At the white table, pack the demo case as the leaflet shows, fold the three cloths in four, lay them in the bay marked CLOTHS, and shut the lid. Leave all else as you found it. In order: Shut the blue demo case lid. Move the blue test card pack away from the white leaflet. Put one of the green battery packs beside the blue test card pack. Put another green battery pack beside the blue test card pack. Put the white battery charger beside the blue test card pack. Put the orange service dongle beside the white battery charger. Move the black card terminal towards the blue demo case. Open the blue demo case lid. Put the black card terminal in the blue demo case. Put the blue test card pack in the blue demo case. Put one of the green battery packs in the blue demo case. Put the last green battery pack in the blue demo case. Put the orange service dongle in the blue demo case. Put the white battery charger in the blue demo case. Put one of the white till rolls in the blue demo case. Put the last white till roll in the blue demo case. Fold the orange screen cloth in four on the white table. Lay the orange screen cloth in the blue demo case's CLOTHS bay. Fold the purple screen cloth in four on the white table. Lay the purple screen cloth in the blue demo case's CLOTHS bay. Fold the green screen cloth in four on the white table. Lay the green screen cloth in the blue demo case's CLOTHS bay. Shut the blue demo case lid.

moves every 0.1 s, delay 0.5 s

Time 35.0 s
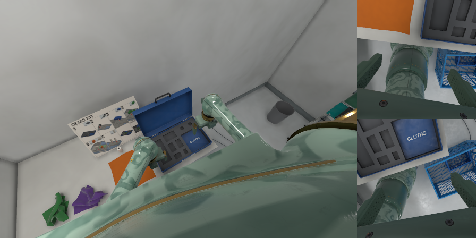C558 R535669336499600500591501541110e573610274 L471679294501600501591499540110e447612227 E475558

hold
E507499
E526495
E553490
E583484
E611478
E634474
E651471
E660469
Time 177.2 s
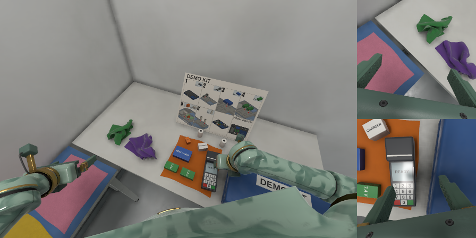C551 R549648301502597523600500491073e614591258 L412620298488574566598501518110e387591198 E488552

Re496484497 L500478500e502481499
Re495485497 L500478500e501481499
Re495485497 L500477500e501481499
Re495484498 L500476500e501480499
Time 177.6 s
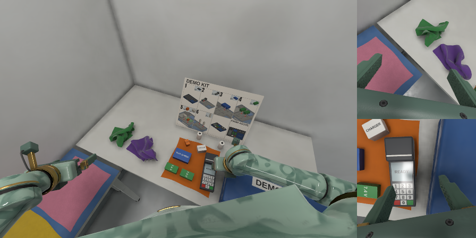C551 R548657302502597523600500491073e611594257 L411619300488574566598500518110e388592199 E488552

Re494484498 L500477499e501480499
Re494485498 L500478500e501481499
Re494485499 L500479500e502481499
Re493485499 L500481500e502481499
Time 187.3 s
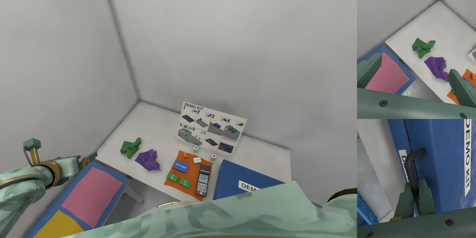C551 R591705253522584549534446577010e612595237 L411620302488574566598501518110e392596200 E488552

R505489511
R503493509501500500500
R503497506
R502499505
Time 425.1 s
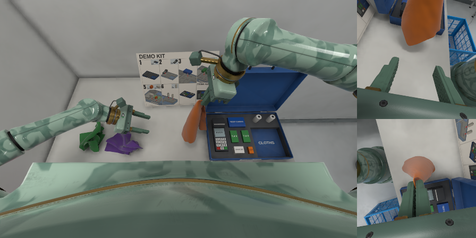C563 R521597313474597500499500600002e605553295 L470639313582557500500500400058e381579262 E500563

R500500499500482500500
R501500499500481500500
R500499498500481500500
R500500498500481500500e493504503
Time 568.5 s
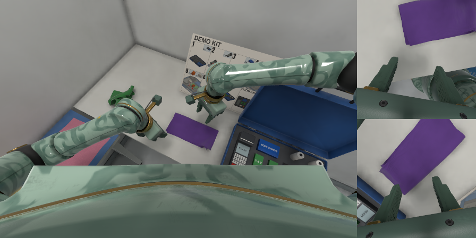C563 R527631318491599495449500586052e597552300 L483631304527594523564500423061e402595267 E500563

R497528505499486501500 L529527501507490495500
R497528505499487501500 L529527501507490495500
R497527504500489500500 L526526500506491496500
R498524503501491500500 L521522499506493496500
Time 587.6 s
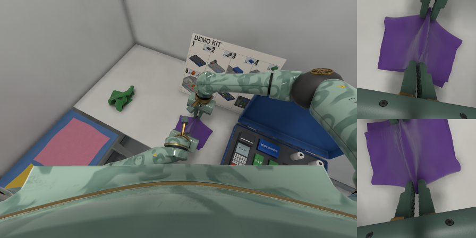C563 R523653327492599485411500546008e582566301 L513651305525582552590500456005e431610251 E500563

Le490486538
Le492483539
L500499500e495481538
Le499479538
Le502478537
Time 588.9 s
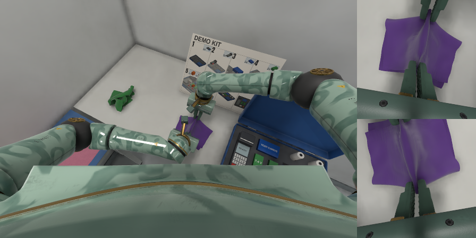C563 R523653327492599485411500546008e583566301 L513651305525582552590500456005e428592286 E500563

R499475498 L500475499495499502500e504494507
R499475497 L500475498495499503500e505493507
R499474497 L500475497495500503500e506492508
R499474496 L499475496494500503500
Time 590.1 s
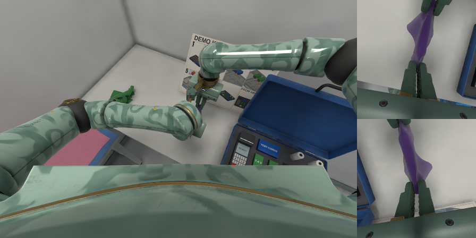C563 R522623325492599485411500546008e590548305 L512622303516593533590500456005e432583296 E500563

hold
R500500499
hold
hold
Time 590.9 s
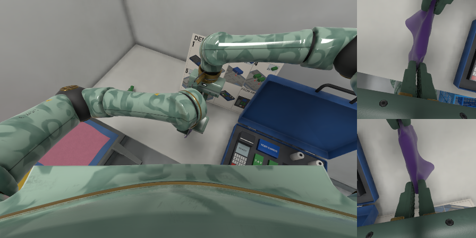C563 R522617324493599485411501546008e591545305 L512616302514595528590500456005e434577300 E500563

hold
hold
hold
hold
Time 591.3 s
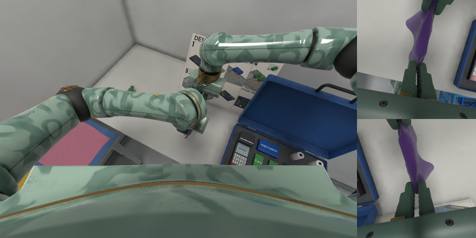C563 R522617324493599485411501546008e591545305 L512616302514595528590500456005e434577300 E500563

hold
hold
B500500498
B500500493
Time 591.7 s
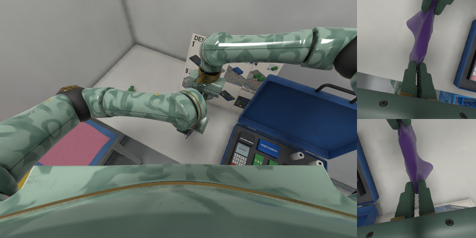C563 R522617324493599485411501546008e591545305 L512616302514595528590500456005e434577300 E500563

B500499485
B500499476
B500499469
B499499461
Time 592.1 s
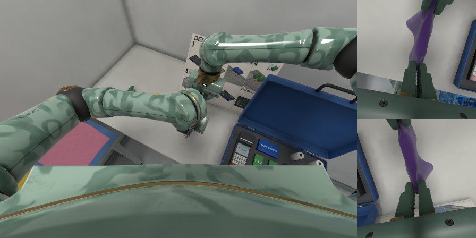C563 R522617324493599485411501546008e591545305 L512616302514595528590500456005e434577300 E500563

B499499455
L500499499 B499498448
B500498442
B500498437
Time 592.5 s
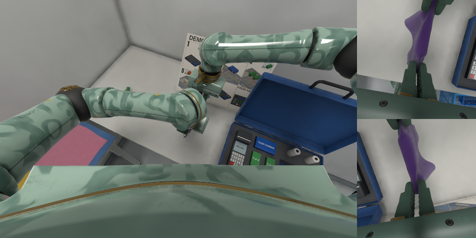C563 R522617324493599484411501546008e591545305 L512616302514595528590500456005e434577300 E500563

B499498431
B499497427
B499497425
B499497422
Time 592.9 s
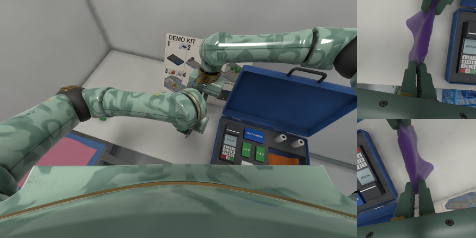C563 R522617324493599485411501546008e591545305 L512616302514595528590500456005e434577300 E500563

B499497421
B499497420
B499498420
B499498421
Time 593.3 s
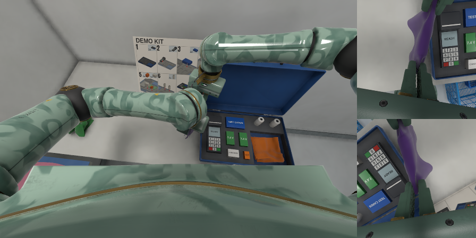C563 R522617324493599484411501546008e593545302 L512616302514595527590500456005e436577302 E500563

B499497422
B499497423
B499497426
B499498430
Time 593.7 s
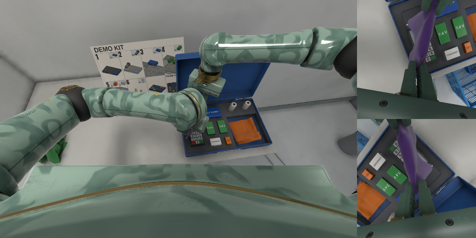C563 R522617324493599484411501546009e591545305 L512616302514595528590500456005e434577300 E500563

B499498435
B499498440
B500498446
B500498453
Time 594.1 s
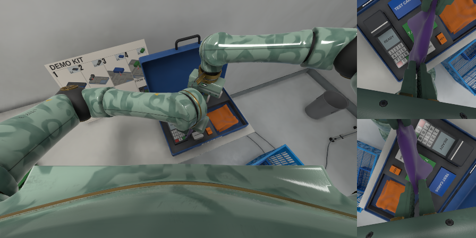C563 R522617324493599484411501546009e593545302 L512616302514595528590500456005e437577302 E500563

B499499460
B499499467
B500499475
B500499482
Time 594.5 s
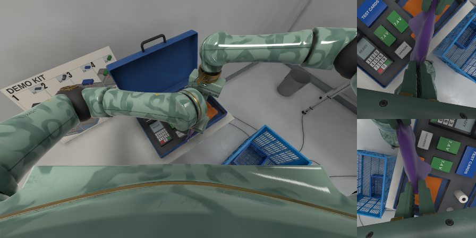C563 R522617324492599485411500546009e591545305 L512616302514595528590500456005e434577300 E500563

B500500490
hold
hold
hold
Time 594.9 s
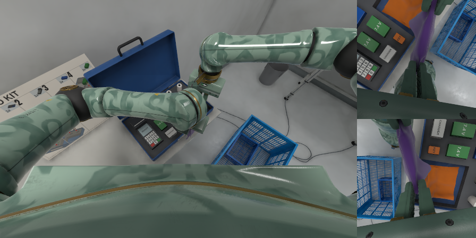C563 R522617324492599485411500546009e591545305 L512616302514595528590500456005e434577300 E500563

hold
hold
hold
hold
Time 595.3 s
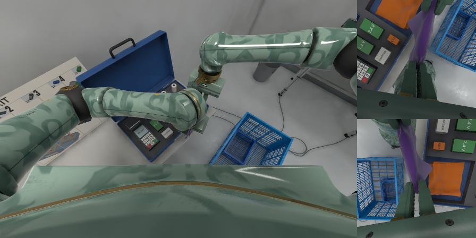C563 R522617324492599485411500546009e591545305 L512616302514595528590500456005e434577300 E500563

hold
hold
hold
hold
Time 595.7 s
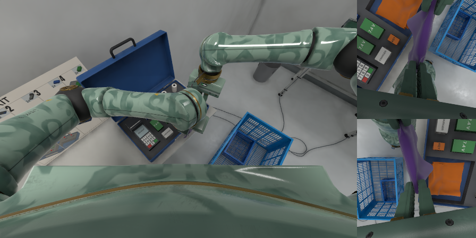C563 R522617324493599484411501546009e591545305 L512616302514595528590500456005e434577300 E500563

R499500504500501501500 L498500504500501501500
R498500509501502502500 L496500510501502502500
R496500517502504503500 L493500519502504503500
R494501524503506504500 L490500527502506504500
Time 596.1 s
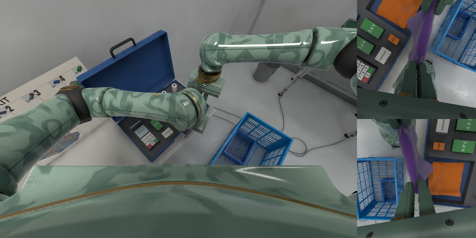C563 R522617324493599485411501546009e591545305 L512616302514595528590500456005e434577300 E500563

R493501528503507505500 L489500531503507504500
R494501530503507505500 L488501532503507505500
R493501530504507505500 L488502533503507505500
R493502529504507505500 L488503532504507505500
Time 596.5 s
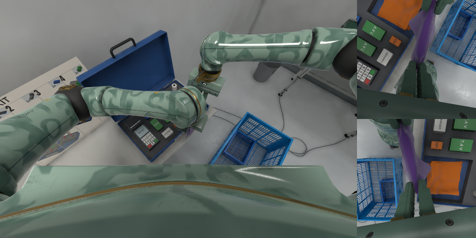C563 R521617326491598485412499547009e591545305 L511616304513595528589502454005e433577301 E500563

R493504529505507506500 L487504532505507506500
R493507529506507507500 L487506532506507507500
R492507529506507507500 L488507532506507507500
R492508529506508506500 L488508531506507506500
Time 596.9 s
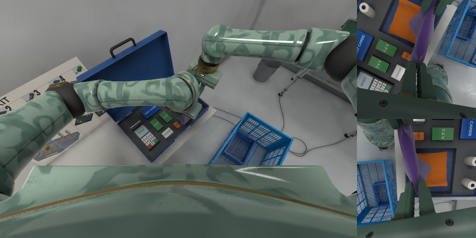C563 R519618338483598490417491555009e588548305 L507617318509595531584509446005e429574302 E500563

R492508527507507506500 L487508529506506506500
R492508525507506506500 L487508527506505506500
R491508521506504506500 L488509522505504505500
R489509516505502505500 L488510517505502505500
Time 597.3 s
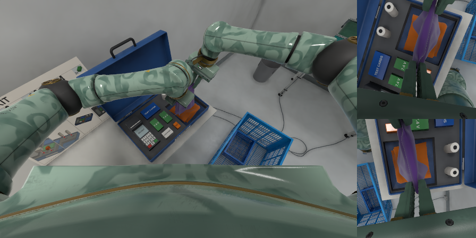C563 R516620351474596499425480563009e585552306 L501619332504593536576521438004e427573302 E500563

R489510514505501505500 L488510513505501505500
R489510513505500504500 L489510511504500504500
R491510510504500503500 L491510509503500503500
R493510507504500503500 L493511507503500503500
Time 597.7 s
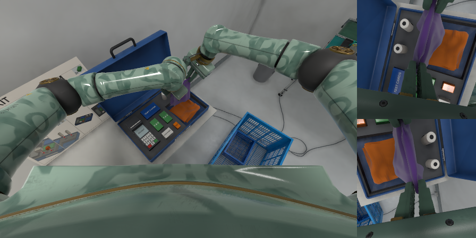C563 R513624363466593511434468568009e580557306 L496623346500590544567533434004e426572302 E500563

R495511504503500503500 L496511504503500503500
R499512501502500502500 L499511501502500502500
R501511499502500502500e501504498 L501510498502500501500
R502509497 L502510496502500501500
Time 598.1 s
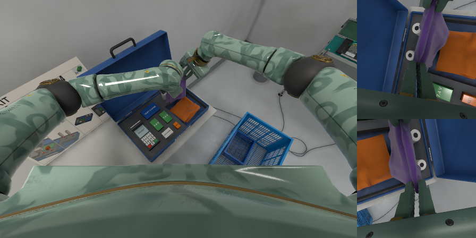C563 R508628370459590518438459566009e574561305 L491628353494586550563542435004e426573302 E500563

R505508495501500501500 L504510495501500501500
R507508493501500501500 L506508493501500501500
R507507493 L507506492
R507506492501500500500 L508506492
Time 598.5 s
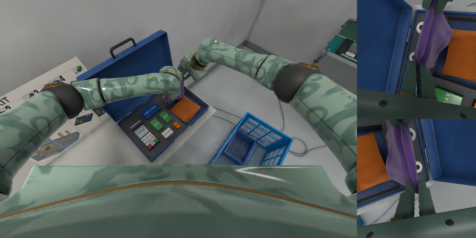C563 R506633372456587521439453564008e571565304 L489633356491584554561547437004e427575301 E500563

R508505491 L508505492
R509504491 L508504491500500501500
R509503491 L508504491
R509504491 L509504491
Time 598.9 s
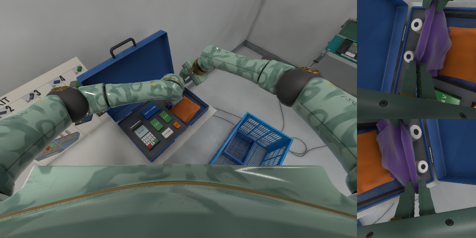C563 R507637371454586523440451564008e574567303 L491637354490583555561549437004e429577300 E500563

R508504491 L509504490
R508504491 L508504490
R508503491 L508503491
R508503492 L508503492
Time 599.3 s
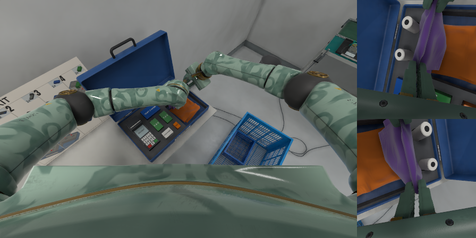C563 R511640367454586524440450563008e580569301 L494640350489582556560550438004e432580299 E500563

R505502494 L505503494
R504502496 L503502496
hold
hold
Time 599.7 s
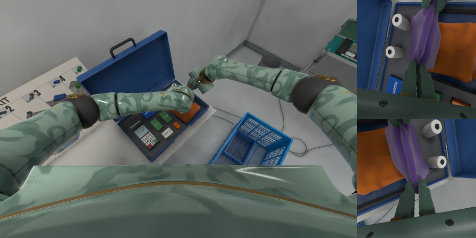C563 R514642363454586524440450563008e585569299 L498642346489582556560550438004e435582297 E500563

hold
R501500499 L501501499
R502502497 L502502497
R505505495 L505504495
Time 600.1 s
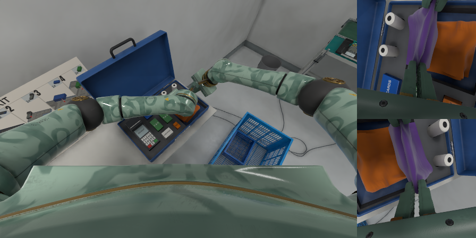C563 R517643361454585524441450563008e588570297 L501643343489582556560550438004e437583296 E500563

R507506493 L507506494
R508507493 L507508493
R508509493 L507509492
R507510493 L507509493500500499500
R506510494499500499500 L506510494
